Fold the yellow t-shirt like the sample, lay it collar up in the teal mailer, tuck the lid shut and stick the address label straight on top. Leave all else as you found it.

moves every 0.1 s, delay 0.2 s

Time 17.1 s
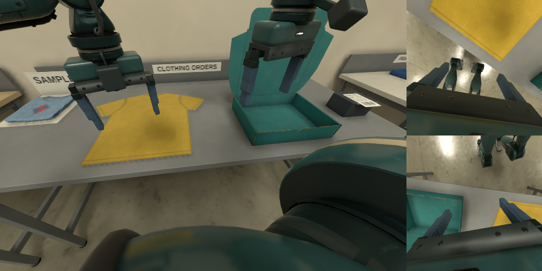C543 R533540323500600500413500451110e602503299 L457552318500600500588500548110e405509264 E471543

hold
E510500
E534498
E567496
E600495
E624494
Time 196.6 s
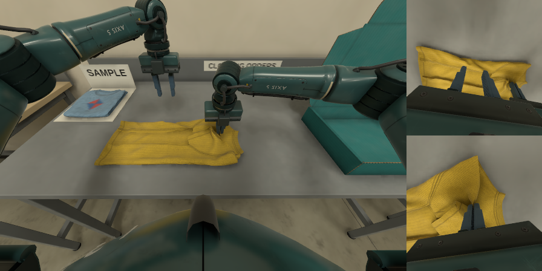C545 R515592346500598517600500500002e583533308 L466568366500600497600500500036e421525308 E500545

R497493490
R495494488
R494495486
R494497486
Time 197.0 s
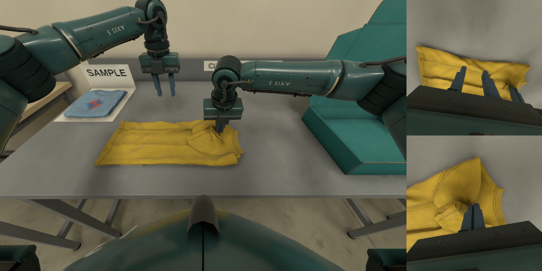C545 R514589342500598518600500500002e583531307 L466568366500600497600500500036e421525308 E500545

R494499487
R495500488
R495502488
R495503489
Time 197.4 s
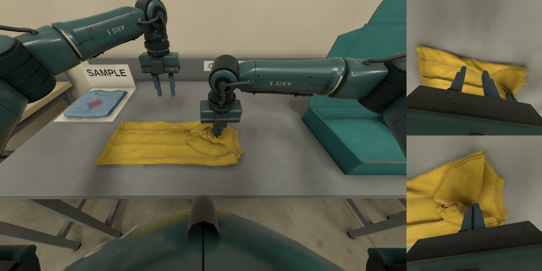C545 R511588336500598517600500500002e582530307 L466568366500600497600500500036e421525308 E500545

R496504490
R497504492
R497504493
R497504495
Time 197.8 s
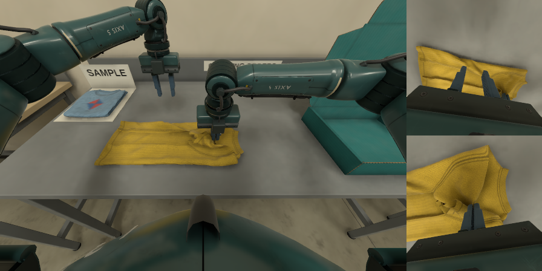C545 R510589332500598517600500500002e582531308 L467568366500600497600500500036e421525308 E500545

hold
R500501499
hold
hold
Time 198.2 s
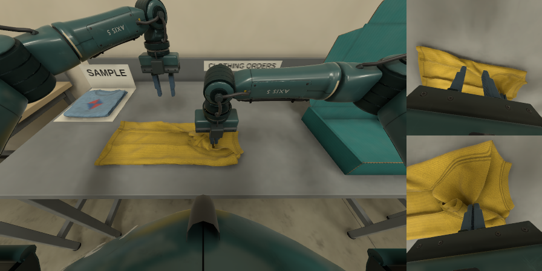C545 R509590330500598517600500500002e581531308 L466568366500600497600500500036e421525308 E500545

hold
R499502498
R499505496
R498508495
R499509496
R499509497
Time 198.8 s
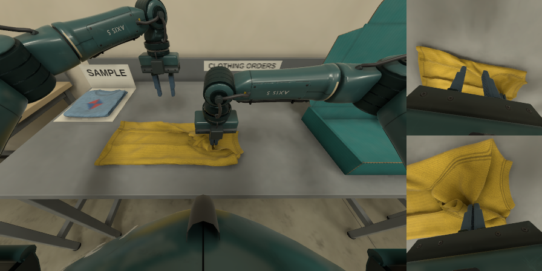C545 R509591329501599517600500500002e581532308 L466568366500600497600500500036e421525308 E500545

R500508498500500500516
hold
R501502499
hold
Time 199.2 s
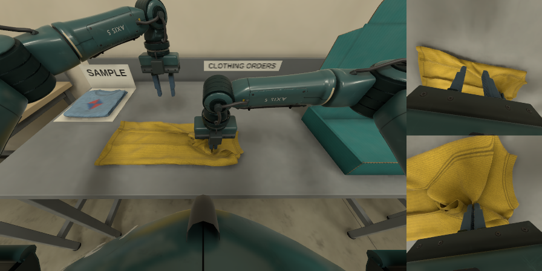C545 R508595328501598517600499500013e581533309 L466568366500600497600500500036e421525308 E500545

hold
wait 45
R500500500500500500504
hold
hold
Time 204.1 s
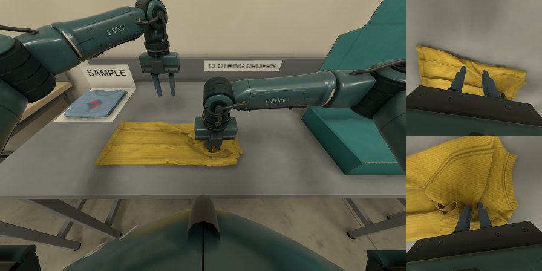C545 R508595328501598517600499499018e581533308 L466568366500600497600500500036e421525309 E500545

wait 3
R500495500
R500490500500500500503
R500486500
R499484500
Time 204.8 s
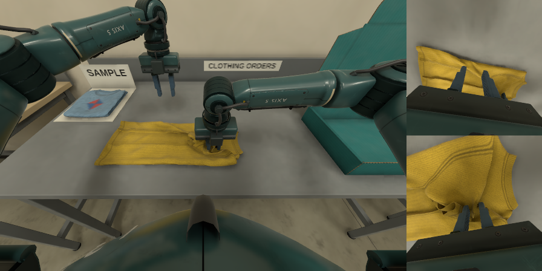C545 R508594328501598517600500499022e581532308 L466568366500600497600500500036e421525308 E500545

R499482501
R498481501500500500506
R495482502
R493484503500500500503e493488500
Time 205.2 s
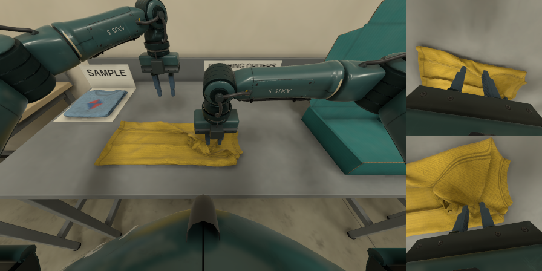C545 R508587328500598517600500499029e581529308 L466568366500600497600500500036e421525308 E500545

R493487503
R494490502
R496494502
hold
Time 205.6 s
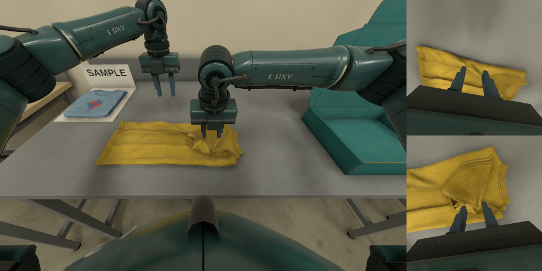C545 R506580329500598517600500500034e578525308 L467568366500600497600500500036e421525309 E500545

hold
hold
R497502500500500500506
R492504500501500500516
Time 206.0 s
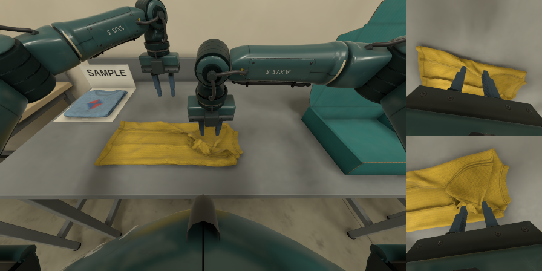C545 R505579329500598517600500500034e578525308 L466568366500600497600500500036e421525308 E500545

R489506501
R488508501501500500507
R488510501502500500500
R489512501502500500500
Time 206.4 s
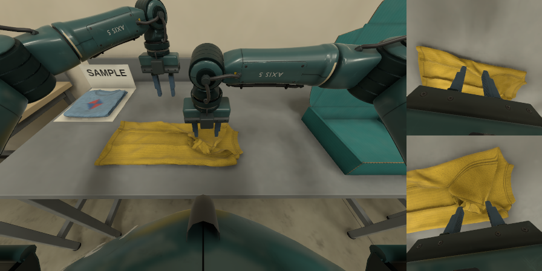C545 R501582330500598518600500500056e574526309 L466568366500600497600500500036e421525308 E500545

R492513500
R496514500501500500500
R498515500
R498514500
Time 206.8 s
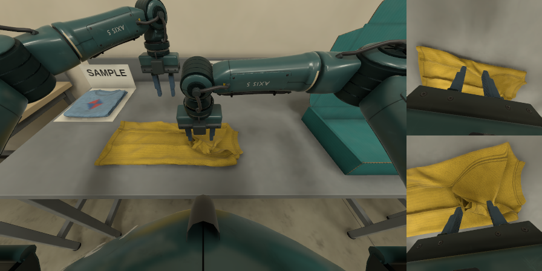C545 R498587330501598520600499499056e570528310 L466568366500600497600500500036e421525308 E500545

R498512500
R499510500
R500506500
hold
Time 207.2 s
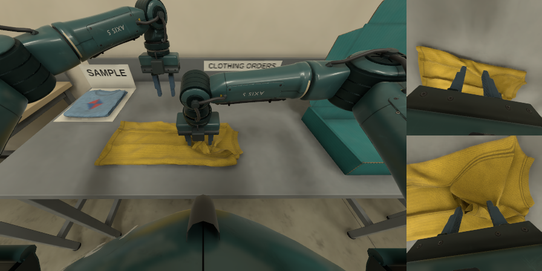C545 R497592330501598521600499499056e570531311 L467568366500600497600500500036e421525308 E500545

hold
hold
R501500500500500500489
hold
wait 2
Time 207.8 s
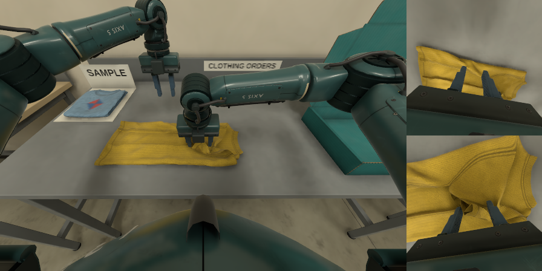C545 R497593330501598521600499499048e570531311 L466568366500600497600500500036e421525308 E500545

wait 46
R500500500500500500490
hold
hold
R500500500500500500497
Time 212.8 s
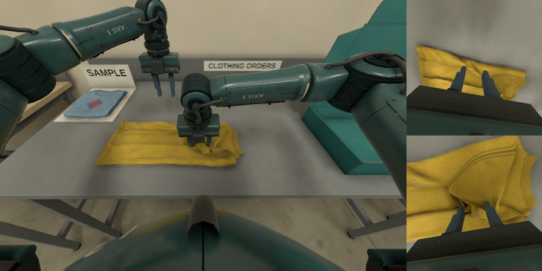C545 R497593330501598521600499499037e570531311 L466568366500600497600500500036e421525308 E500545

hold
hold
R501500500500500500490
hold
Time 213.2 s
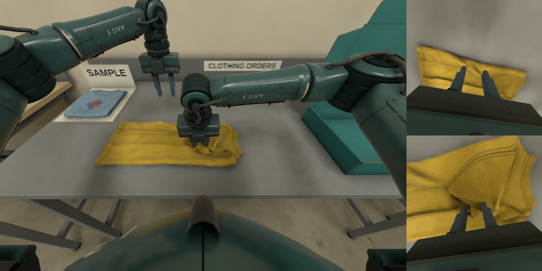C545 R497593330501598521600499499032e570531311 L466568366500600497600500500036e421525308 E500545

hold
hold
R500500500500500500490
hold
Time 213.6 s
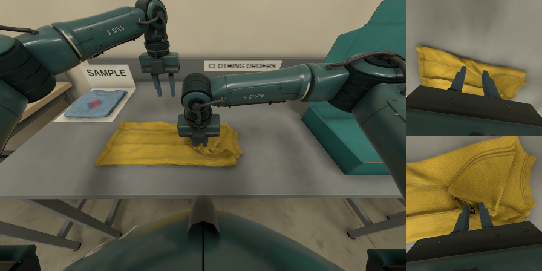C545 R497593330501598521600499499022e570531311 L466568366500600497600500500036e421525308 E500545

R500500500500500500497
hold
R500500500500500500495
R500500500500500500495
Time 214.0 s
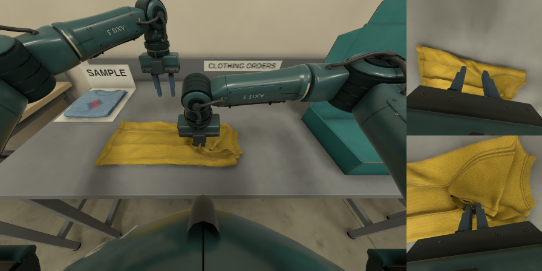C545 R497593330501598521600499499010e570531311 L466568366500600497600500500036e421525308 E500545

hold
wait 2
R500500500500500500490
hold
hold
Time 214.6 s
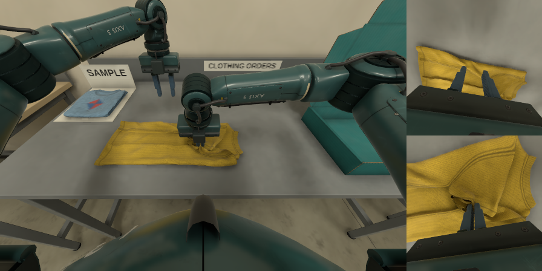C545 R497593330501598521600499499004e570531311 L466568366500600497600500500036e421525308 E500545

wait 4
R500498500
R501495499
R502492498
R502491497
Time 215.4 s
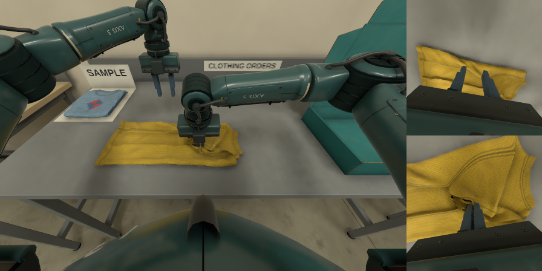C545 R497592330501598521600499500003e570531311 L466568366500600497600500500036e421525308 E500545

R501490497
R501490498
R501492498
R501494498
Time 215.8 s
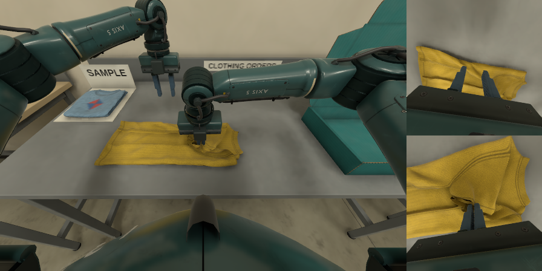C545 R498588329501598521600499500003e571529310 L466568366500600497600500500036e421525308 E500545

R501496499
hold
hold
hold
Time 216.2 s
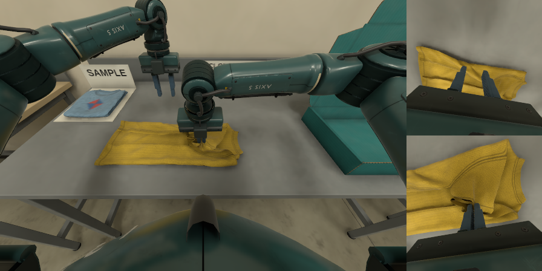C545 R498586328501598521600499500003e572528310 L466568366500600497600500500036e421525308 E500545

hold
R500504499500500501510
R500508498500500501524
R500509497500500500500
R500507498500500500536
R500504499
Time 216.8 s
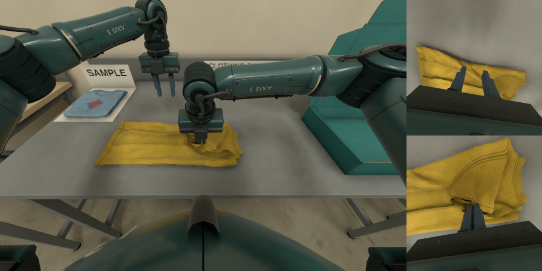C545 R499588328500598521600500500003e572529310 L466568366500600497600500500036e421525308 E500545

R500502500500500500500
hold
R500500500
hold
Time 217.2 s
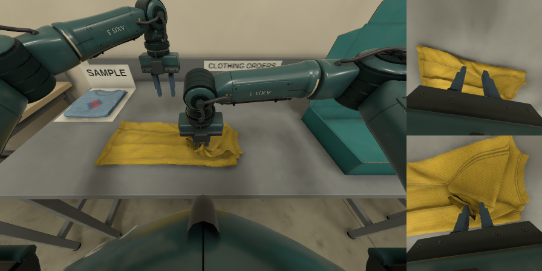C545 R498590327500598521600500500031e572530310 L466568366500600497600500500036e421525308 E500545

hold
R500499500
R500498500
hold
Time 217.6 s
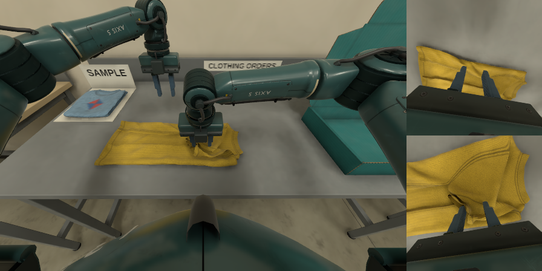C545 R498590327500598521600500500039e572530310 L466568366500600497600500500036e421525308 E500545

hold
hold
R500495500501500500500
R501491499502500500500
R502487498503500500500
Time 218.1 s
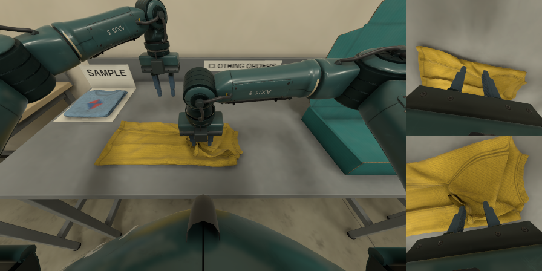C545 R499589327500598521600500500039e572529310 L466568366500600496600500500036e421525308 E500545

R503485497503500500500
R505485496503500500500
R507487494504500500500
R508490493503500500500
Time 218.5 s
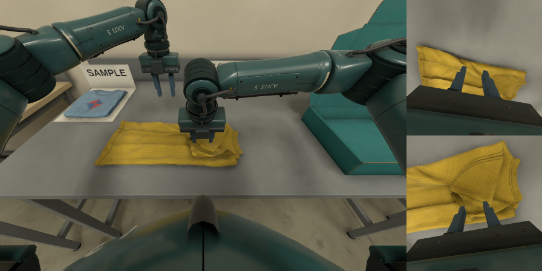C545 R500583326500597525600500500039e573526309 L466568366500600497600500500036e421525308 E500545

R507493494502500500500
R504496497
R501499499501500500500
R500500500
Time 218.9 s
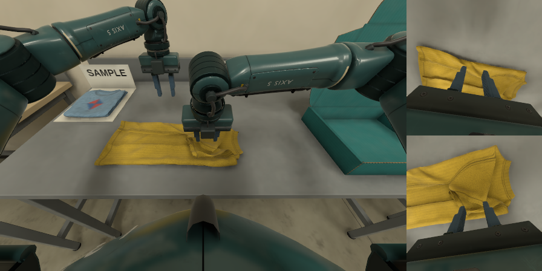C545 R502579324500596529600500500039e576523308 L466568366500600497600500500036e421525309 E500545

hold
R501500500 L501500500
R503500499 L507501499
R506500497 L513503498
R508500495501500500500 L519504497500500501500
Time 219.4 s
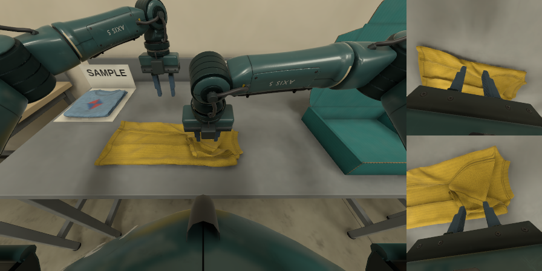C545 R503579324500596529600500500039e577523308 L467568366500600497600500500036e422525309 E500545

R510501494501500501500 L523505497500500501503
R512501494501500501500 L527506497500500501500
R513502494501500501500 L530508496500500501500
R514502494 L533509495
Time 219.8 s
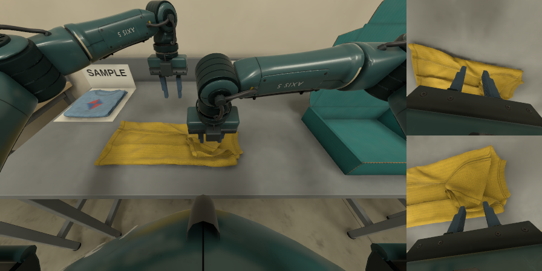C545 R506580322499595530600501500039e581524307 L475570364499600496600501500039e428526310 E500545

R515503493501500501500e516499493 L534510495500500501500
R516503494502500501500 L536511495
R516504495502500501500 L537513495500501501500
R516505496501500501500 L537514495500500501500
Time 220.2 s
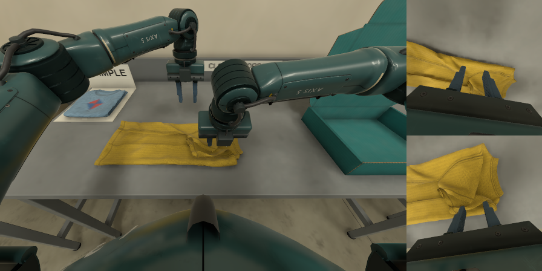C545 R512581319498595532600502500039e588524304 L489574362498600496600503500039e439527312 E500545

R516505497 L536514495500500501500
R515506497500500501500 L535514495500500501500
R514507497500500501500 L533515496
R513508498500500501500 L531516496501500501500
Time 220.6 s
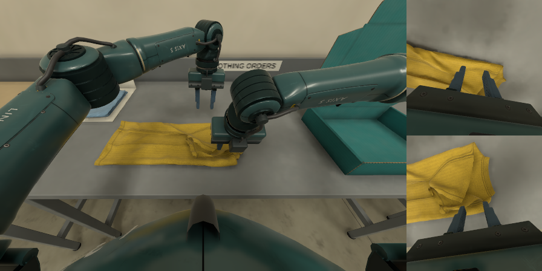C545 R519582317497594534600503500039e595526300 L504579360496600496600504500039e453530311 E500545

R512508499500500501500 L529515496
R511508499 L526514496
R510508499 L523512497500500500500
R508507500500500501500 L518511498500500501500
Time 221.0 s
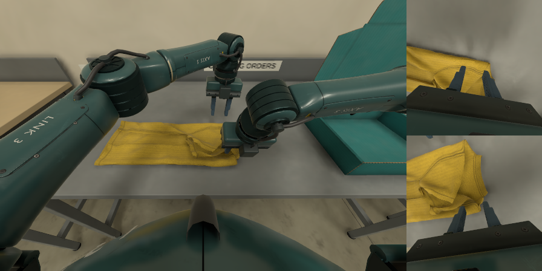C545 R524586316495594534600505500039e601529297 L517586358495600497600505500039e466534309 E500545

R506506500 L515509498
L509505499
hold
R500500500
